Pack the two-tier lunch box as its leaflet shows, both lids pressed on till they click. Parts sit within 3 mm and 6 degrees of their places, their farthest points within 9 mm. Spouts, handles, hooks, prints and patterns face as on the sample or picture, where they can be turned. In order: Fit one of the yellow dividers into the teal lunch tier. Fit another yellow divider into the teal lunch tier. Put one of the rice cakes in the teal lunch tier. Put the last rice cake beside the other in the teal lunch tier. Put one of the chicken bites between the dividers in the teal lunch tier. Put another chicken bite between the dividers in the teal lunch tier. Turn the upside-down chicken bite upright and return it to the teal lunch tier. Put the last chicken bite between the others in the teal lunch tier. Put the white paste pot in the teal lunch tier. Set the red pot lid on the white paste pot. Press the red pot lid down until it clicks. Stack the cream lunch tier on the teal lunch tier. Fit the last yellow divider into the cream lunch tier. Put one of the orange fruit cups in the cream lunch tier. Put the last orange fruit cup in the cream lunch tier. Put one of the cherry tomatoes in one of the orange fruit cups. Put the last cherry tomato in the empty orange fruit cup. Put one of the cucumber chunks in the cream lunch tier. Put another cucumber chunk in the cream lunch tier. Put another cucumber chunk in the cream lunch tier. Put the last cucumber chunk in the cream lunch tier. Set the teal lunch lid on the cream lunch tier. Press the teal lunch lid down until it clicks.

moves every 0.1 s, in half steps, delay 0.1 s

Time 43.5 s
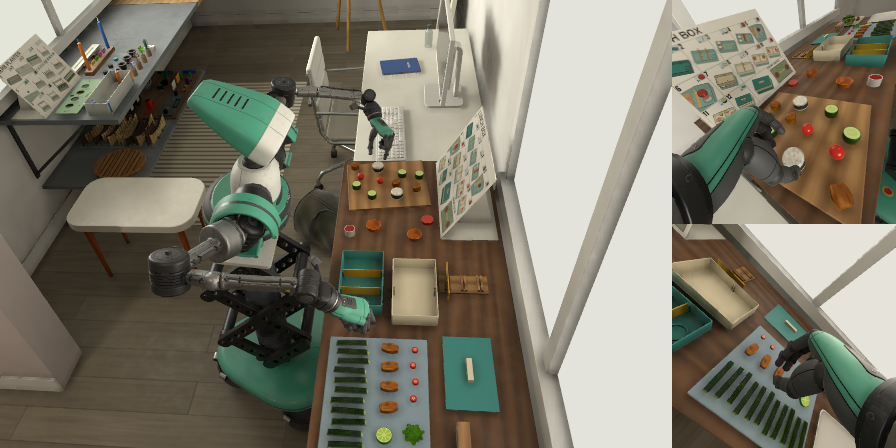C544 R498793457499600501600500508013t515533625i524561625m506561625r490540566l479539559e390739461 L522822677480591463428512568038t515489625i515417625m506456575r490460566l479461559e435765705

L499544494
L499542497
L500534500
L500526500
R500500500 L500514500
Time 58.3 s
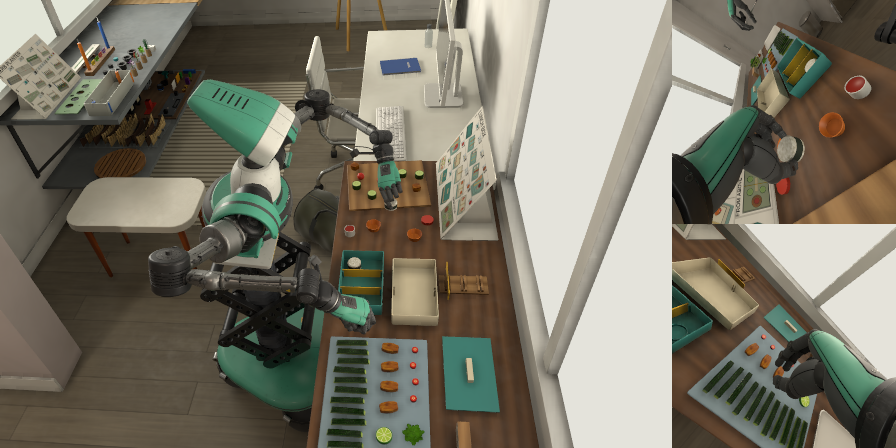C544 R498793457499600501600500509013t515533625i524561625m506561625r490540566l479539559e390739461 L528817598526596488503512599024t515481624i515427625m506456571r490459563l478461556e469774694

L479498413498462499500
L478498415500462500500
L478496415500460500500
L475496416500460500500
L473496419498460499500
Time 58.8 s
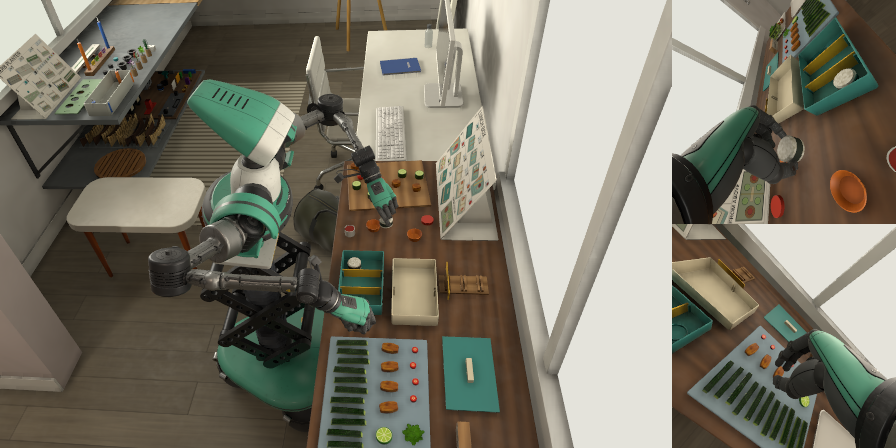C544 R498793457499600501600500509013t515533625i524561625m506561625r490540566l479539559e390739461 L523816578529596496473512595024t515481624i515427625m506456571r490459563l478461556e479775686

L470496420498460499500
L469496421498460499500e565514401
L469496421500462500500e561510389
L468498423500462500500e551510381
L466506426500462500500e538512380
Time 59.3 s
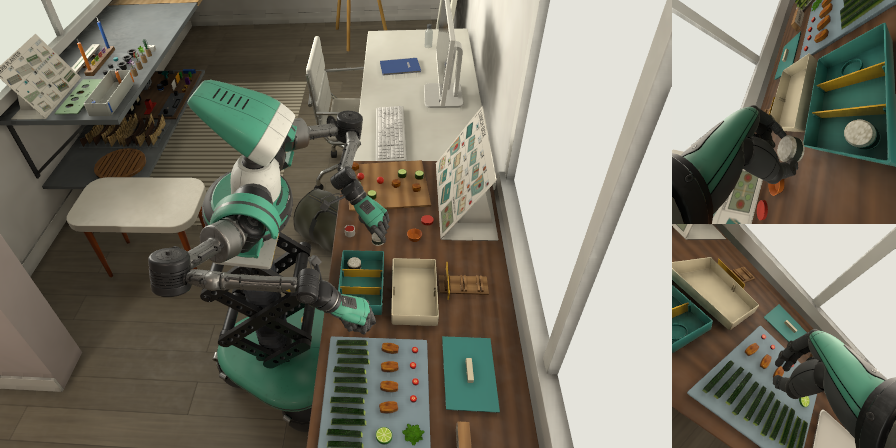C544 R498793457499600501600501509013t515533625i524561625m506561625r490540566l479539559e390739461 L515816555528596506439513578024t515481624i515427625m506456571r490459563l478461556e498780657

L473524445499472497500
L484536469499484497500
L493530489
hold
hold
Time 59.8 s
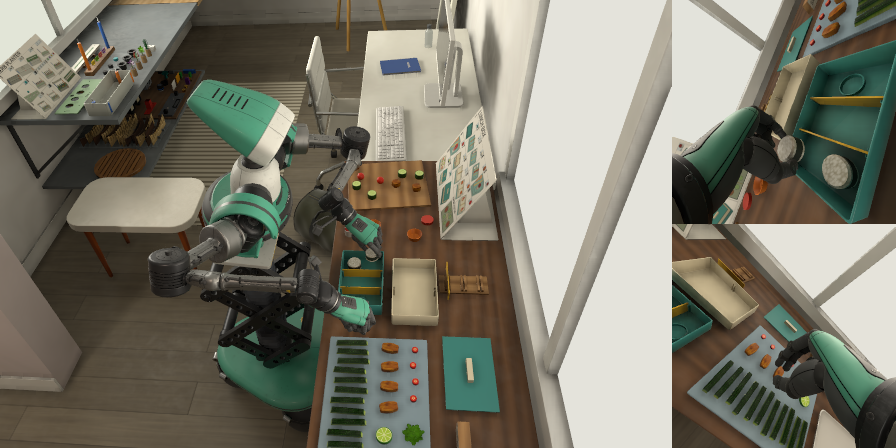C544 R498793457499600501600500509013t515533625i524561625m506561625r490540566l479539559e390739461 L511822547528596510429514569024t515481624i515427625m506456571r490459563l478461556e501784643

hold
L496520502
L495542504
L498554503
L499550502
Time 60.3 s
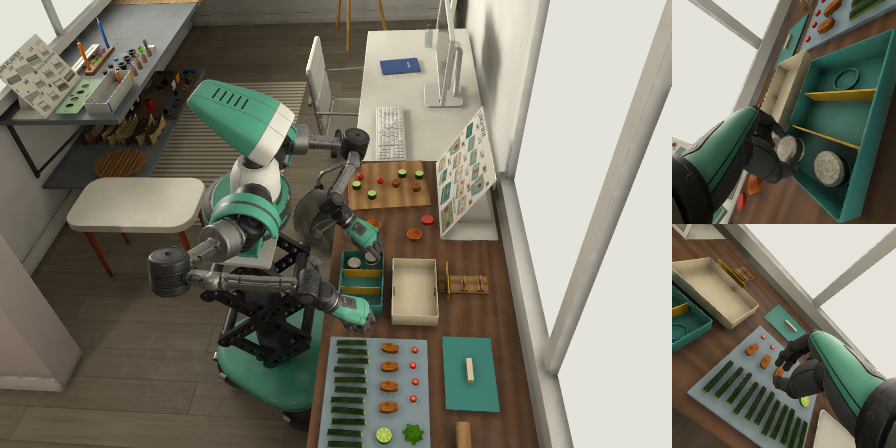C544 R498793457499600501600500509013t515533625i524561625m506561625r490540566l479539559e390739461 L510829548528596510429514569024t515481624i515427625m506456571r490459563l478461556e500787644

L500530500
hold
L500500500
hold
hold
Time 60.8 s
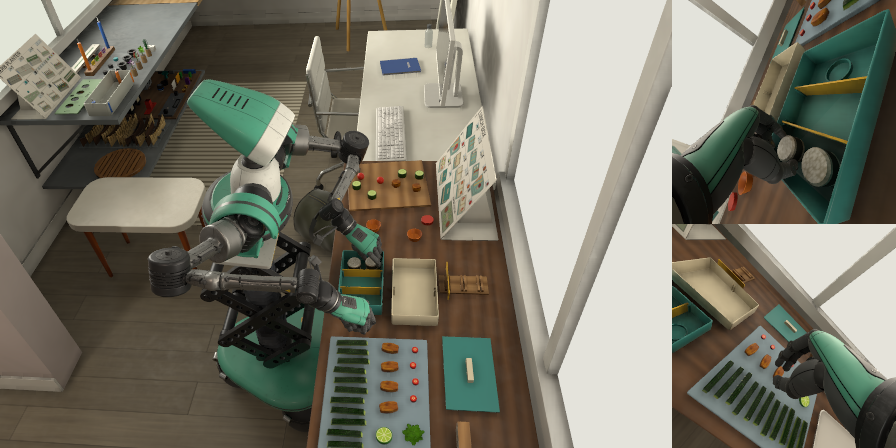C544 R498793457499600501600500509013t515533625i524561625m506561625r490540566l479539559e390739461 L510833548528596510429514569024t515481624i515427625m506456571r490459563l478461556e499789645

L498502499
L498504499e502496497
L498506499
L500506500
hold
hold
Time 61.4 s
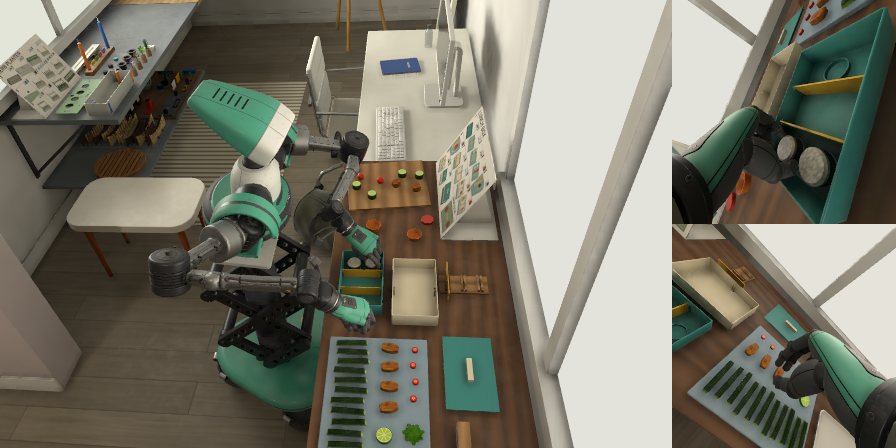C544 R498793457499600501600500509013t515533625i524561625m506561625r490540566l479539559e390739461 L510834548528596510429514569024t515481624i515427625m506456571r490459563l478461556e499789644

hold
Lt500499500i501502500
Lt501500500i500500501
Lt500501500i500499500
Lt500502500i500498500
Lt500502500i500498499
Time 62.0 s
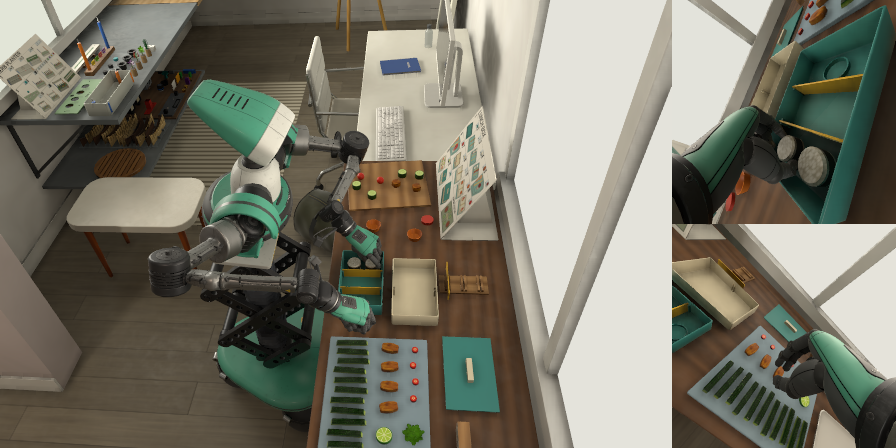C544 R498793457499600501600500509013t515533625i524561625m506561625r490540566l479539559e390739461 L510834548528596510429514569025t515481624i515426626m506456571r490459563l478461556e499789644

Lt500502500
Lt500501500i500498500m500500501r500500501l500500501
Lm500500502r500500502l500500502
Lm500500503
Lr500500502l501500502
hold
Lm500500501r500501501
hold
L498488499
L494464498
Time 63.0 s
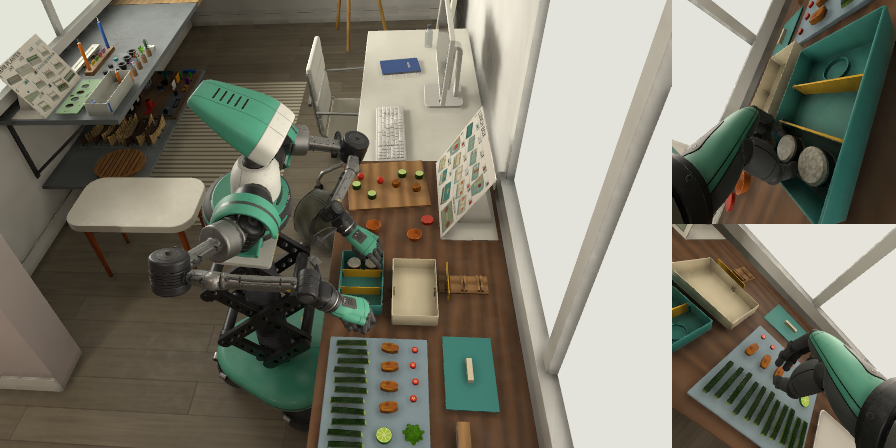C544 R498793457499600501600500509013t515533625i524561625m506561625r490540566l479539559e390739461 L510834548528596510429514569029t515483624i515423625m506456574r490460566l479461559e499789644

L497438508501498503500
L510424525
L528434553502498504500t500497500i500503500e498462556
L542464583503498507500m500500498r500500498l500500499e483470586
L550488600502496508500t500500501i500501500m500500501r500500501l500500501e469480606
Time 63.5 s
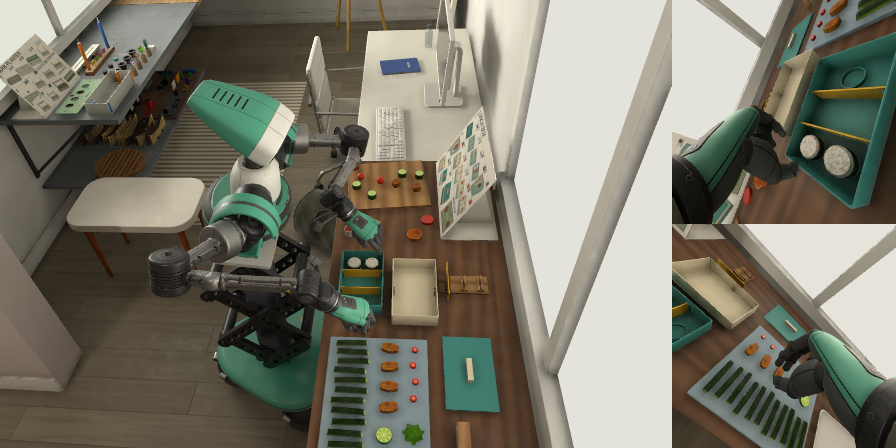C544 R498793457499600501600500509013t515533625i524561625m506561625r490540566l479539559e390739461 L513819555526596511428512568027t515482624i515425625m506456574r490460566l479461559e499781654

L554496605502496508500t500501500i500499500m500500501r500500501l500500501e457484605
L554494605502496508500m500500501l500500501e450484598
L552494604504496509500e446480593
L552496604504496509500
L555494604502496508500
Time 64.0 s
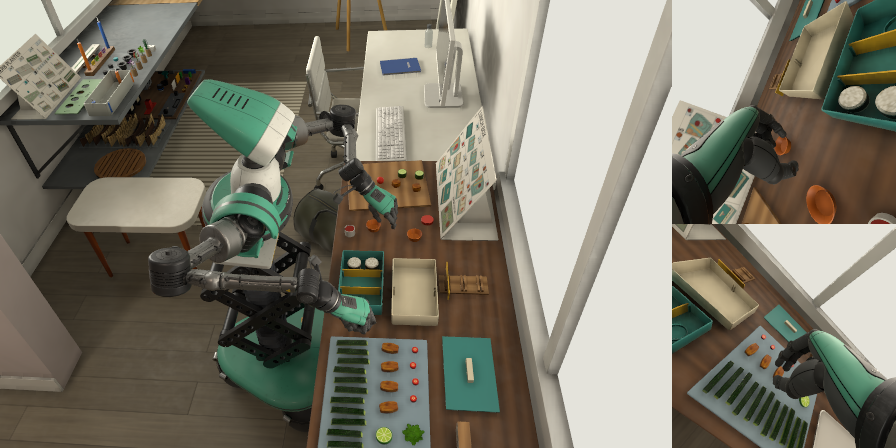C544 R498793457499600501600500509013t515533625i524561625m506561625r490540566l479539559e390739461 L526818583518597514425504566027t515482624i515424625m506456574r490460566l479461560e486777679

L555496604502496508500
L554496605502496508500
L552494604502496508500
L552494604504496509500
L554496602504496509500
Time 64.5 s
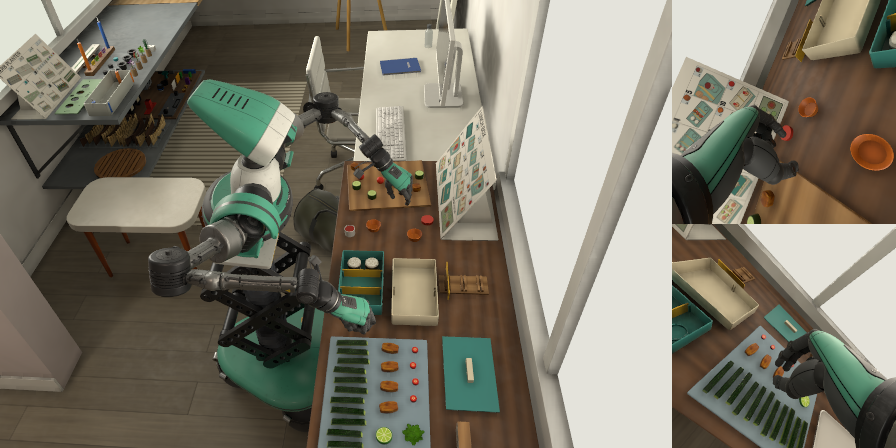C544 R498793457499600501600500509013t515533625i524561625m506561625r490540566l479539559e390739461 L540817610510598516423498563027t515482624i515424625m506456574r490460566l479461560e472773692

L552496604503496507500e470484521
L552496604503496507500
L552496604502496508500
L544512584502496508500
L528532553
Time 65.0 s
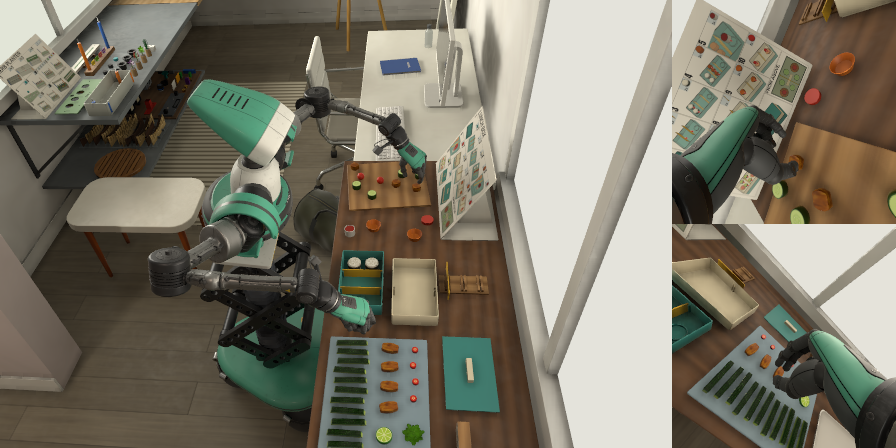C544 R498793457499600501600500509013t515533625i524561625m506561625r490540566l479539559e390739461 L553816637501598518421490560027t515482624i515424625m506456574r490460566l479461560e467771695

L514538523
L505520508
hold
L500498500
hold
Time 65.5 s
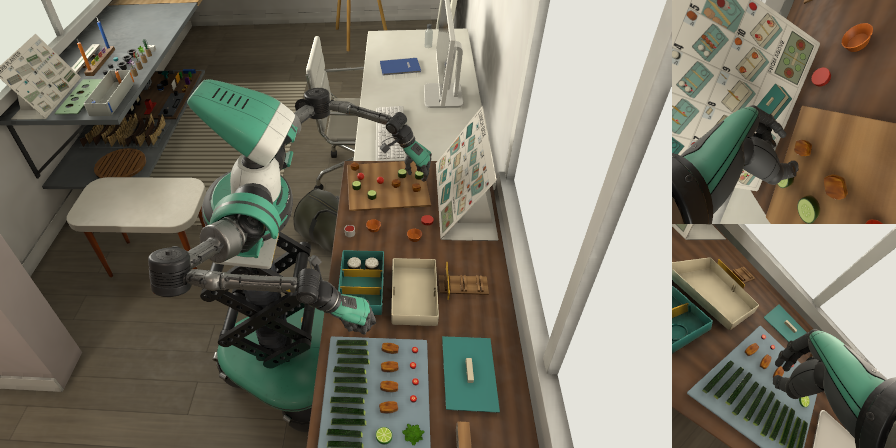C544 R498793457499600501600500509013t515533625i524561625m506561625r490540566l479539559e390739461 L556822642500598519421489560027t515482624i515424625m506456574r490460566l479461560e467773695

L500510500
L500528496502502501500
L500540496
L501542498
L500536500
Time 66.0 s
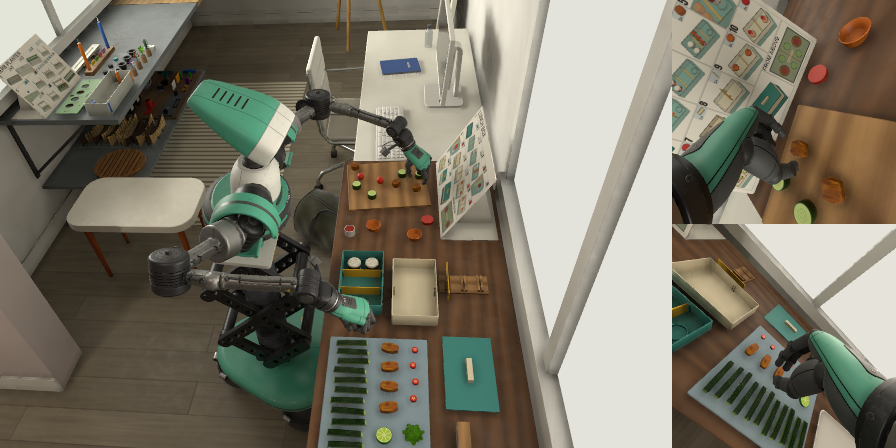C544 R498793457499600501600500509013t515533625i524561625m506561625r490540566l479539559e390739461 L556828642500598519421488560027t515482624i515424625m506456574r490460566l479461560e468774695

L500530500
L500520500
hold
hold
Lt500497500i500502500
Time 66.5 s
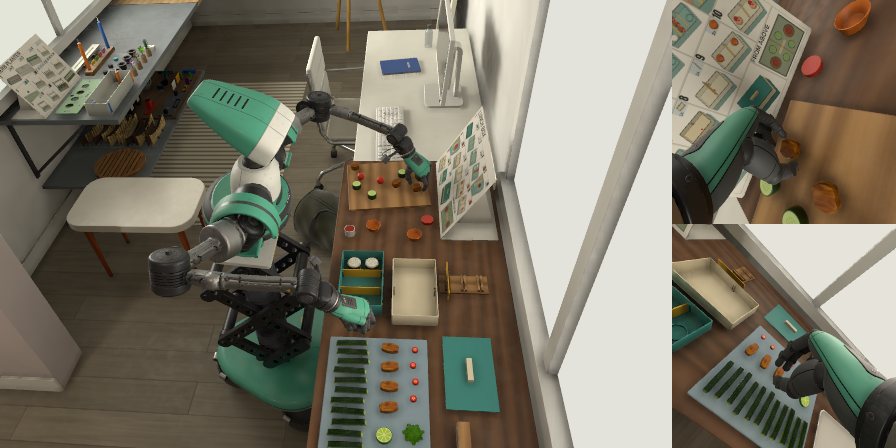C544 R498793457499600501600500509013t515533625i524561625m506561625r490540566l479539559e390739461 L556834642500598519421488560027t515482624i515424625m506456574r490460566l479461560e468776694

Lt500495500i500505500
hold
L500500500t500496500i500505500
Lt500497500i500505500
Lt500497500i500505500
Lt500496500i500502500
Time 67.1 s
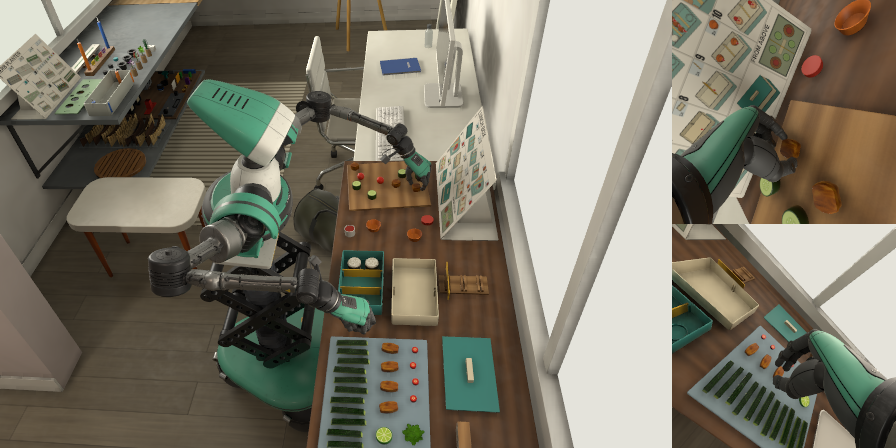C544 R498793457499600501600500509013t515533625i524561625m506561625r490540566l479539559e390739461 L556834642500598519421488560019t515477624i515430625m506457574r490460566l479461560e468776694

Lt500498499i500503499m500500499r500500499l500500499
Lt500497499i500504499m500500497r500500497l500500497
Lt500496499i500506499
Li500505499m500500497r500500497l501500497
Lm500500497r500499498l501499498
Lr500499498
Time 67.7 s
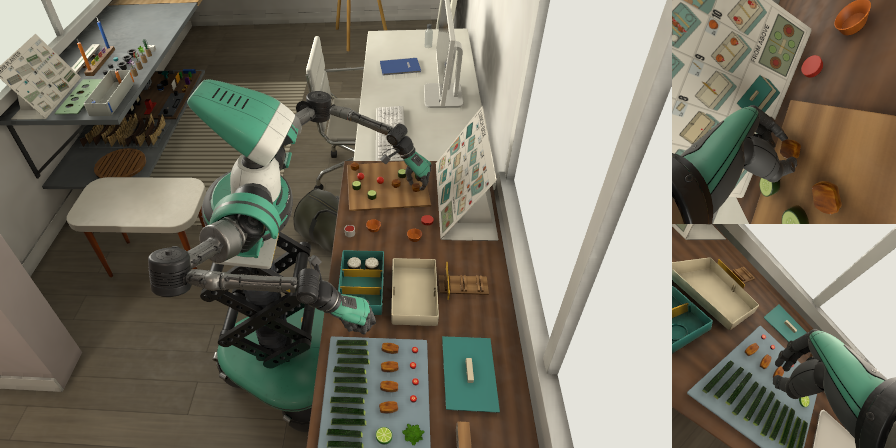C544 R498793457499600501600500509013t515533625i524561625m506561625r490540566l479539559e390739461 L556834642500598519421488561017t515476624i515433625m506456570r490460562l479461556e468776694

L498494499
L498470496499502502500
L496444491499504502500
L487430468500514500500e504476500
L476436445500526500500e513480494
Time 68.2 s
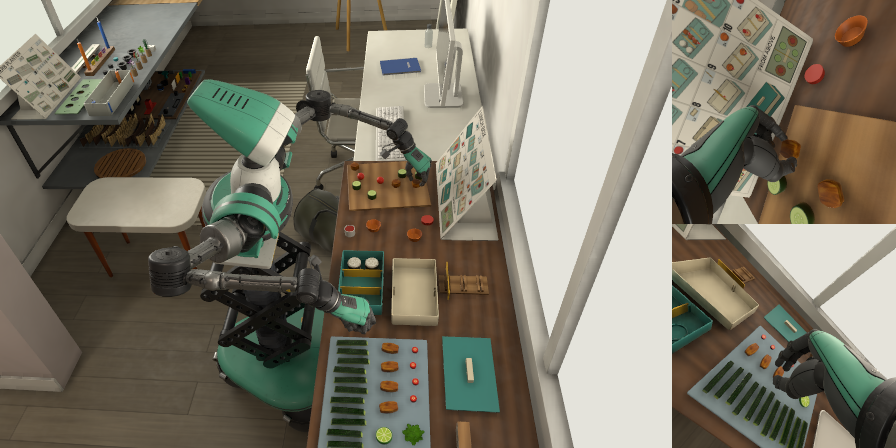C544 R498793457499600501600500509013t515533625i524561625m506561625r490540566l479539559e390739461 L555824639500598519424488564017t515476624i515433625m506456569r490459561l479460556e468773695

L468456428500534500500
L466480419500536500500
L464494418500538500500
L464498418501538503500
L466498419501538503500
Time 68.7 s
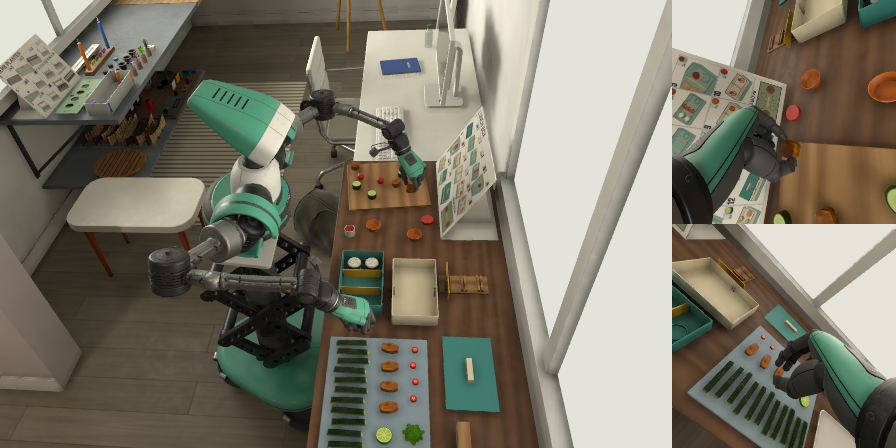C544 R498793457499600501600500509013t515533625i524561625m506561625r490540566l479539559e390739461 L547818619506598518448487585017t515476624i515433625m506456569r490459561l479460556e474773691

L466496419500538500500
L464496418498538499500
L464496418500536500500e535500468
L464498418500536500500e538500462
L466496419499538502500e538502458
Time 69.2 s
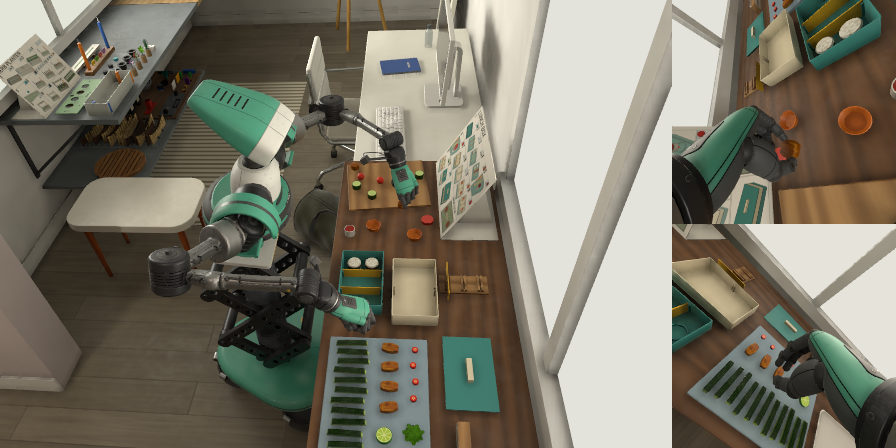C544 R498793457499600501600500509013t515533625i524561625m506561625r490540566l479539559e390739461 L538817597512598516479487597017t515476624i515433625m506456569r490459561l479460556e483774683

L466500419499538502500
L467496418500538500500
L466498419500538500500
L466496419500538500500
L466496419500536500500
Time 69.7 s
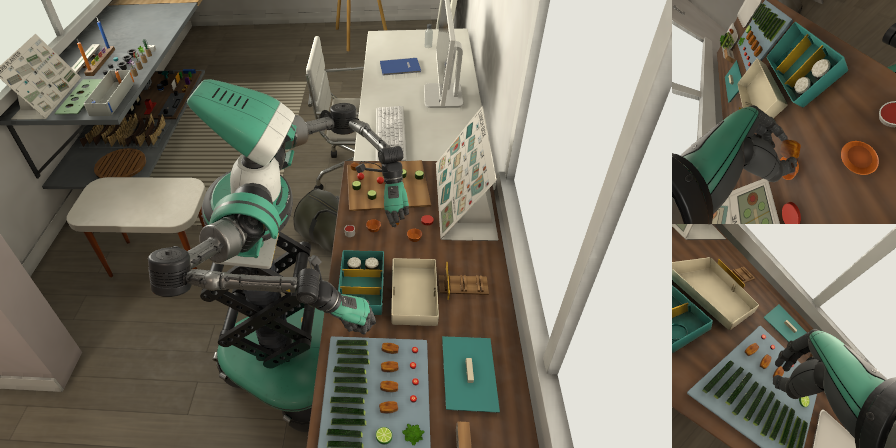C544 R498793457499600501600500509013t515533625i524561625m506561625r490540566l479539559e390739461 L529817576516598511514487598017t515476624i515433625m506456569r490459561l479460556e493776669

L464496418500536500500e533500436
L466498419500538500500e531498432
L466498419498538499500e527500427
L466498419499538502500e523502422
L466496419499536502500e519500417
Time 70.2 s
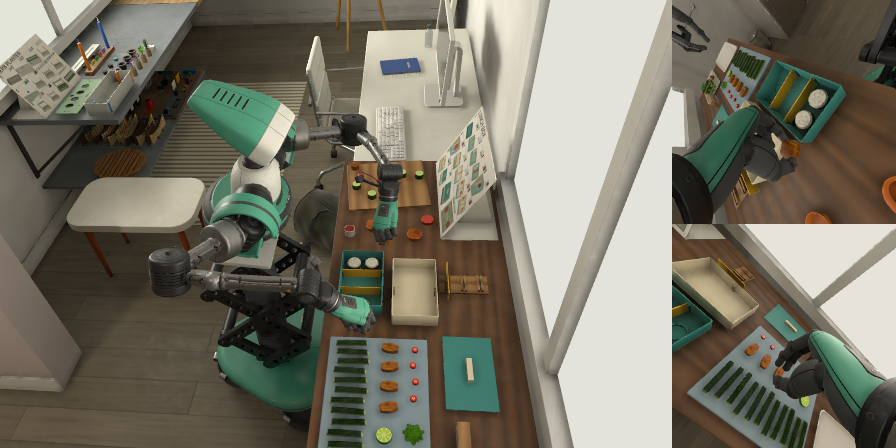C544 R498793457499600501600500509013t515533625i524561625m506561625r490540566l479539559e390739461 L521817556519598506543486589017t515476624i515433625m506456569r490459561l479460556e500776655

L466496419500536500500
L466496419498538499500
L466500419498538499500
L467506425500536500500
L476524445501526498500
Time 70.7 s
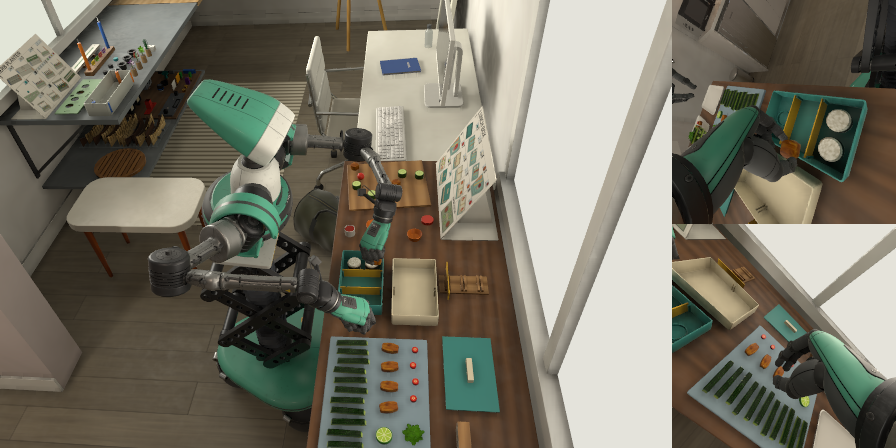C544 R498793457499600501600501509013t515533625i524561625m506561625r490540566l479539559e390739461 L512816535519598499570487570017t515476624i515433625m506456569r490459561l479460556e503777632

L487538468498514499500
L496530491
hold
L502500501500500500500
hold
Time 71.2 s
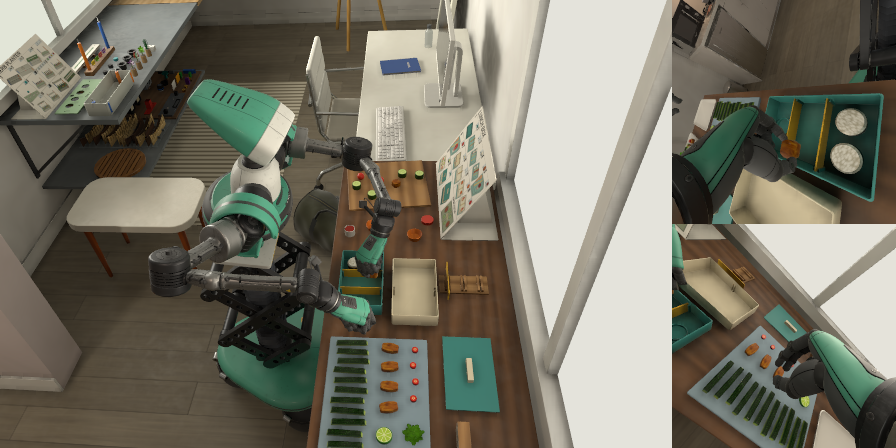C544 R498793457499600501600500509013t515533625i524561625m506561625r490540566l479539559e390739461 L510822529520598497577486563017t515476624i515433625m506456569r490459561l479460556e502780623

L498498499
L499502502
L498520503500502500500e501502503
L495542504500504500500
L496552502
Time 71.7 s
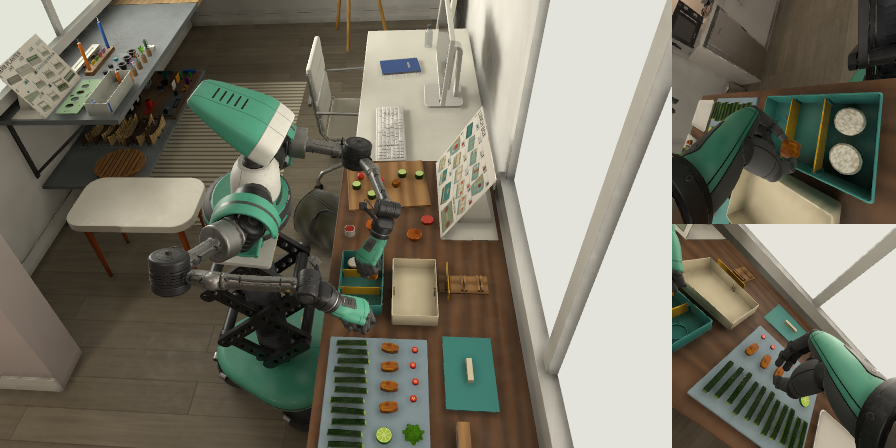C544 R498793457499600501600500509013t515533625i524561625m506561625r490540566l479539559e390739461 L509826529520598497578486562017t515476624i515433625m506456569r490459561l479460556e502781623

L497548501500502500500
L500530500
hold
hold
hold
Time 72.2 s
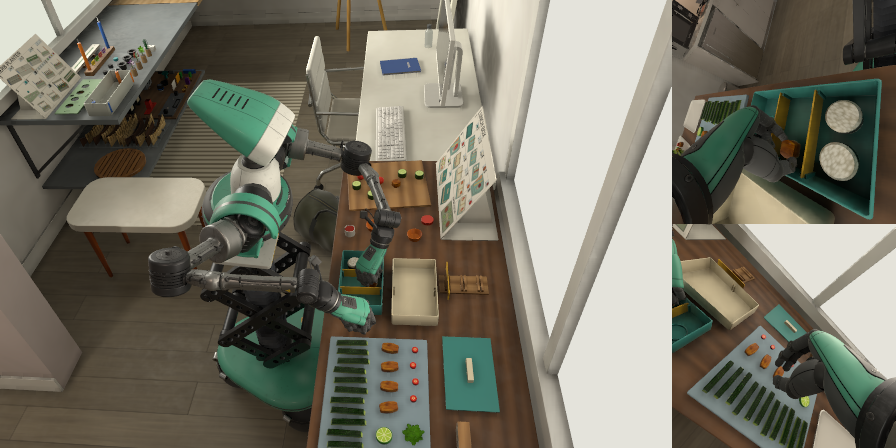C544 R498793457499600501600500509013t515533625i524561625m506561625r490540566l479539559e390739461 L509833529519598497578486561017t515476624i515433625m506456569r490459561l479460556e501784623

hold
L499502502
L501506503
L502508501
L500506500
Lt499495499i501504499m500500499r500499499l500500499
hold
